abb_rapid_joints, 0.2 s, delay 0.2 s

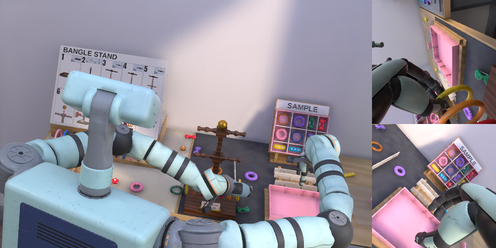R joints 75 74 -52 79 103 -68 25, 654 -359 934, 0 0 -100, 96 28 0, 38, tips 12 14 104, 18 65 106, 3 65 105. L joints 100 5 -93 67 36 -59 47, 607 -190 842, 77 21 -60, -30 95 -5, 6, tips 12 -28 105, 18 -47 105, 3 -48 105. Torso joints 172. Base. Camera -542 -430 1801, 79 31 -53, 41 -91 9
T_ROB_R: MoveAbsJ [74.8,73.8,-52.0,78.7,103.2,-68.5,24.9], vmax, fine, tool0;
T_ROB_R: g_MoveTo 38.2;
T_ROB_R: Set_thumb [12.2,14.0,104.4];
T_ROB_R: Set_index [18.1,64.8,105.7];
T_ROB_R: Set_middle [3.3,64.8,105.1];
T_ROB_L: MoveAbsJ [100.0,5.2,-93.3,66.8,36.0,-59.1,47.3], vmax, fine, tool0;
T_ROB_L: g_MoveTo 6.4;
T_ROB_L: Set_thumb [11.9,-28.4,105.0];
T_ROB_L: Set_index [18.2,-47.2,105.3];
T_ROB_L: Set_middle [3.2,-47.6,105.4];
Set_torso [171.8];
Set_base [0.0,0.0,0.0];

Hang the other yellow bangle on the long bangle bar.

T_ROB_R: g_MoveTo 38.3;
T_ROB_R: Set_thumb [12.3,13.7,104.4];
T_ROB_R: Set_index [18.0,64.9,105.7];
T_ROB_R: Set_middle [3.4,64.9,105.1];
T_ROB_L: g_MoveTo 11.7;
T_ROB_L: Set_thumb [12.0,-26.5,105.0];
T_ROB_L: Set_index [18.2,-49.7,105.3];
T_ROB_L: Set_middle [3.2,-50.9,105.4];
Set_base [-0.1,-0.2,0.0];
